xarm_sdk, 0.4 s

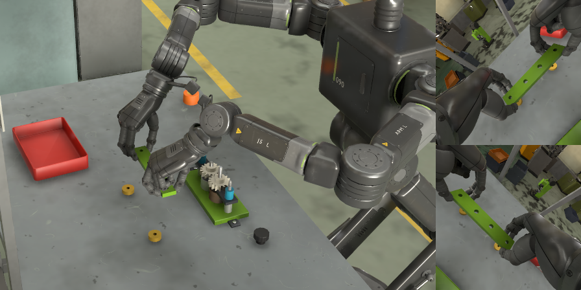R 592 -82 127, -1 7 -100, 96 28 1, 27, tips 16 25 124, 23 70 125, 6 65 124, -10 43 56, -22 42 51. L 592 70 128, -1 -7 -100, -95 30 -1, 27, tips 16 -24 124, 23 -69 126, 5 -64 125, -10 -42 56, -22 -42 51. Base. Camera 1080 1219 1106, -39 -73 -57, -90 43 6
right.set_servo_cartesian([591.7, -82.2, 126.8, 179.3, -4.1, 106.6])
right.set_gripper_position(243)
right.move_thumb(15.6, 25.3, 124.0)
right.move_index(23.5, 70.2, 125.2)
right.move_middle(6.1, 65.4, 124.4)
right.move_ring(-10.1, 42.6, 55.6)
right.move_little(-21.9, 41.7, 50.8)
left.set_servo_cartesian([591.8, 69.8, 127.6, -179.4, -4.0, -107.4])
left.set_gripper_position(242)
left.move_thumb(16.2, -24.3, 124.0)
left.move_index(23.0, -69.3, 125.7)
left.move_middle(5.2, -64.1, 124.9)
left.move_ring(-10.3, -41.7, 56.5)
left.move_little(-21.8, -42.0, 51.4)
base.move(0.0, 0.0, 0.0)

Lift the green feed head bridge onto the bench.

right.set_servo_cartesian([622.0, -82.1, 45.9, 178.9, -4.0, 106.9])
right.set_gripper_position(109)
right.move_thumb(16.6, 56.4, 112.4)
right.move_index(21.6, 51.8, 120.0)
right.move_middle(5.2, 52.0, 118.9)
right.move_ring(-10.1, 43.5, 55.3)
right.move_little(-21.4, 41.7, 50.7)
left.set_servo_cartesian([622.3, 70.0, 47.2, -178.9, -3.9, -107.6])
left.set_gripper_position(109)
left.move_thumb(16.7, -56.3, 112.0)
left.move_index(21.3, -51.0, 120.2)
left.move_middle(5.1, -50.5, 119.0)
left.move_ring(-10.3, -42.7, 56.0)
left.move_little(-21.2, -41.2, 52.1)
base.move(-0.1, -0.1, 0.0)
